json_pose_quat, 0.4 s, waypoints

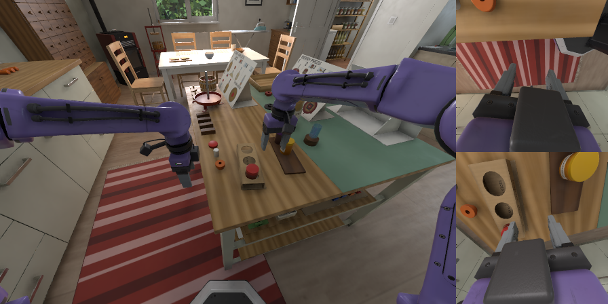R 558 -170 910, 0 0 -100, 11 -99 0, 64. L 444 129 879, 0 0 -100, -100 -4 0, 64. Base. Camera 133 -1 1280, 72 0 -69, 0 -100 0
{"right": {"position": [0.558, -0.170, 0.910], "rotation": [0.001, -0.999, -0.053, 0.001], "gripper": 0.064}, "left": {"position": [0.444, 0.129, 0.879], "rotation": [0.001, -0.723, 0.691, 0.001], "gripper": 0.064}, "base": [0.000, 0.000, 0.000]}

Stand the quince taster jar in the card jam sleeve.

{"right": {"position": [0.646, -0.270, 0.909], "rotation": [0.002, -1.000, 0.019, -0.001]}, "left": {"position": [0.444, 0.129, 0.880]}}
